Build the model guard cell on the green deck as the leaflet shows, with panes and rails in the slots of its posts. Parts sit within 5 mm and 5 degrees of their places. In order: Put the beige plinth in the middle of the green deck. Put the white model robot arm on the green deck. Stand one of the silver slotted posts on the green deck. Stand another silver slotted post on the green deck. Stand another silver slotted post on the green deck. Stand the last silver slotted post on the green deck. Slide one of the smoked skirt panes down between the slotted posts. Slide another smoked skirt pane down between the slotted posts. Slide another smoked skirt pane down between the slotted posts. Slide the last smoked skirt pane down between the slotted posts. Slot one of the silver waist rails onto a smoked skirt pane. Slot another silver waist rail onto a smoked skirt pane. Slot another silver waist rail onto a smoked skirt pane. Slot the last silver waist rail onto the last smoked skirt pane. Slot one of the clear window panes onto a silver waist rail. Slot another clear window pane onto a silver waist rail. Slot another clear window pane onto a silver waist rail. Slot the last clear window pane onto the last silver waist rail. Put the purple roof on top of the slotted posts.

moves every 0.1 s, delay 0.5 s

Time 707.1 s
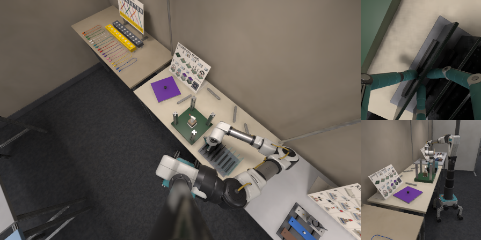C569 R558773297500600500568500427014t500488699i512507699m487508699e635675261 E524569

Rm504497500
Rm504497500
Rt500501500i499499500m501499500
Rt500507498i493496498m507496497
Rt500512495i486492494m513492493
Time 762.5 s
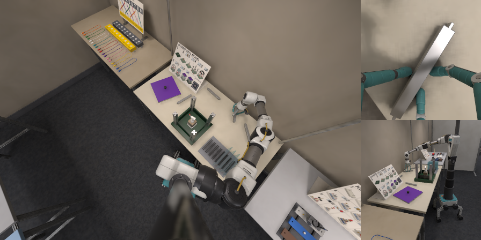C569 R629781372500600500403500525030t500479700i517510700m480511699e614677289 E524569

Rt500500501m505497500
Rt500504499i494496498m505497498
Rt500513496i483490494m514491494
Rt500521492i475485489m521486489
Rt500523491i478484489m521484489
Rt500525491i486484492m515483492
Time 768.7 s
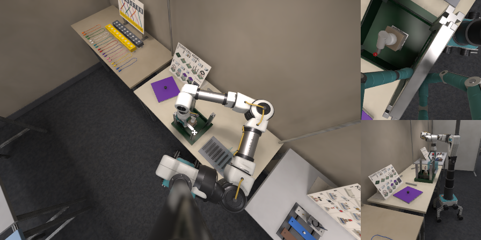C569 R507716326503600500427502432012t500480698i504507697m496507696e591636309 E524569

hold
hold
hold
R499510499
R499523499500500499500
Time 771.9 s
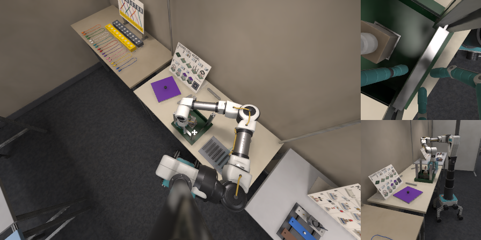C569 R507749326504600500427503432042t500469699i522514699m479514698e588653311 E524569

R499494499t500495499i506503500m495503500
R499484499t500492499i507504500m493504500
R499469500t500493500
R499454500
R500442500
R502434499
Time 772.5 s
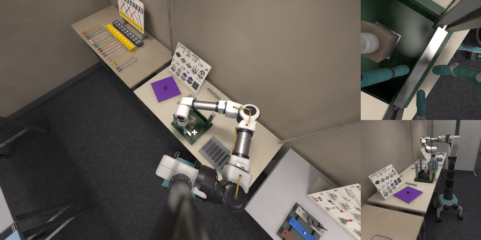C569 R507749326504600499427503432043t500472700i524514699m476514699e588653311 E524569

R509432496500501500500
R520434494500503500500
R535445490500505500500
R549461487500507500500
R560479484500508500500
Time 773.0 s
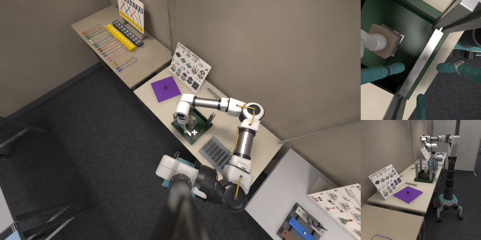C569 R507731326504600500427503432059t500464700i531518699m469518699e590643310 E524569

R565495483500509500500
R567507482500509500500e558505452
R567515481500509500500e556509448
R566518482500509500500
R565520483500509500500
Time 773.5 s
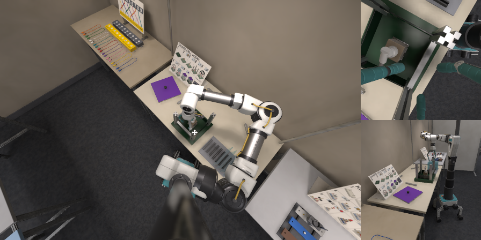C569 R519712323504600500423503436059t500464700i531518699m469518699e605633300 E524569

R566520486500509500500
R567520488500509499500
R567520491500510499500
R567520493499510500500
R567520496500510500500e524512441
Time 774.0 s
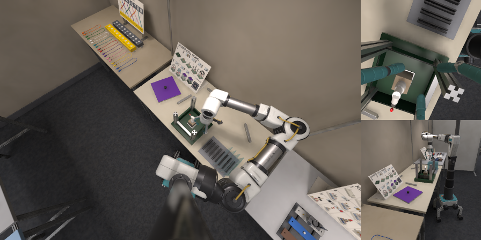C569 R548717316502600500415502447059t500464700i531518699m469518699e626637280 E524569

R568520498500509500500
R568520501500509500500
R568520503500509500500
R568520506500510500500
R568520509501509499500
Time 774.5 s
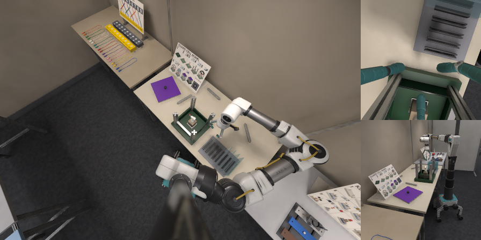C569 R572724313502600500409502458059t500464700i531518699m469518699e640643256 E524569

R567520511501509499500
R567519513501509499500
R566520514500509500500e502507490
R565522515500509500500e501505495
R563527514500509500500
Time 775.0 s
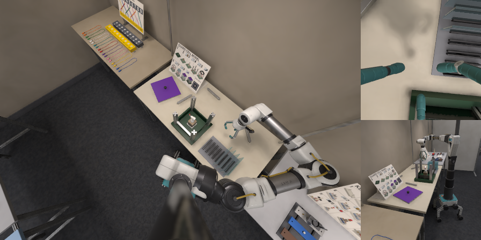C569 R599733315501600499405500470059t500464700i531518699m469518699e644648239 E524569

R560532513501509500500
R554540512501508499500
R547549510501507499500
R537554508501505499500
R526555505
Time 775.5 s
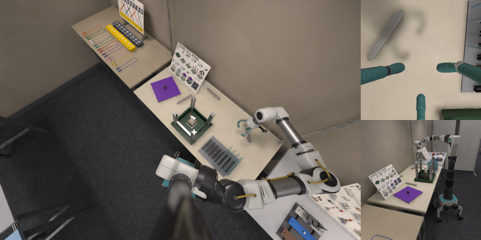C569 R626741320500600499402500482059t500464700i531518699m469518699e645651236 E524569

R516549503501502499500
R507539501
R502526500
hold
hold
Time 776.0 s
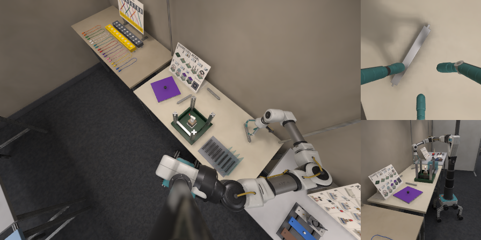C569 R646759325499600499400499491059t500464700i531518699m469518699e643658241 E524569

hold
hold
hold
hold
hold
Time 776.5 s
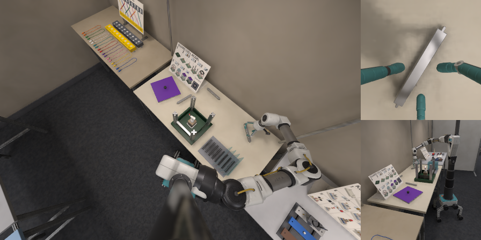C569 R649773326500600500400500493059t500464700i531518699m469518699e642663244 E524569

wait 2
R498507501t500505500i496498500m504498500
R498516503
R498522503t500505500m504497500
R499521502t500505500i497498500m504497500
R499513500t500505500i497498500m504497500
Rt500505500i497498500m504498500
R499501499t500505500i497498500m504498500
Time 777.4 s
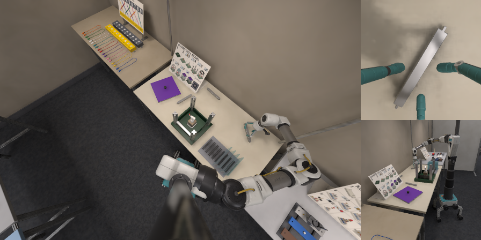C569 R649774326500600500400500493055t500466700i529517699m471517699e642664245 E524569

Rt500505500i497498500m504498500
Rt500505500i497498500m504498500
Rt500505500i497498500m504498500
Rt500505500i497498501m504498500
Rt500501500i497498501m504498500
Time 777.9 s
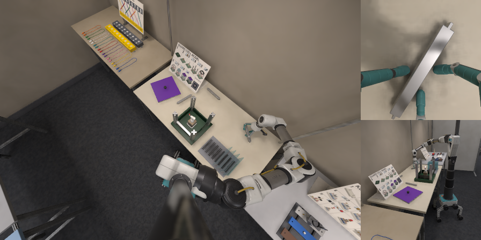C569 R649780327500600500400500493040t500475700i524514699m477513699e641667247 E524569

Ri496498500m499500500
Ri495497500
Ri495497500
Ri495496500
Ri495496499
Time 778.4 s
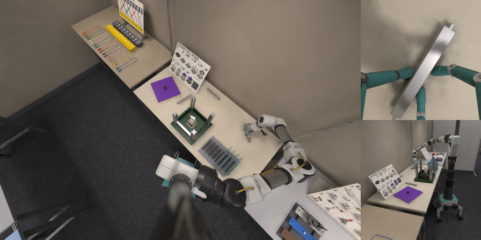C569 R649781326500600500400500493029t500481700i520512700m482511700e641667247 E524569

Ri498498499
Rt500510497i490493496m510494497
Rt500518493i480487491m521488492
Rt500524491i473482487m527484489
Rt500524491i480482489m518485491
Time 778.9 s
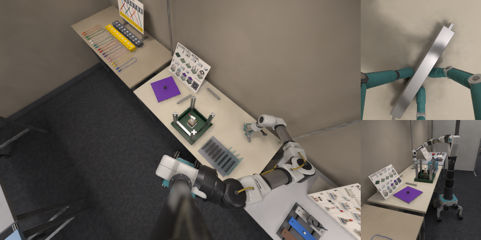C569 R649781326500600500400500493027t500479700i514509700m481511700e641667247 E524569

Rt500525491i488481492m510485494
Rt500523492i490480493m509484495
R498493500i490479492
R498486500500499500500i491478493m508483495
R494474499500497500500e503487496
R487464499500493500500i493478493m507483494
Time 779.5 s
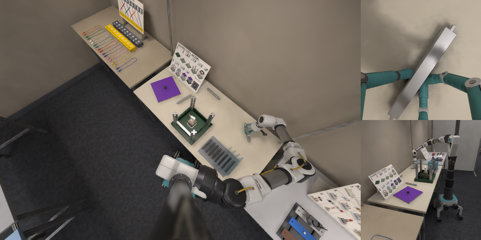C569 R649781326500600500400500493013t500482699i503509697m494508696e641667247 E524569

R477457499500487500500
R469455499500481500500t500525491i494477493m506484494
R463457499500477500500
R459461499500476500500i496477493m505484495
R458465498499475501500t500526491m504484496
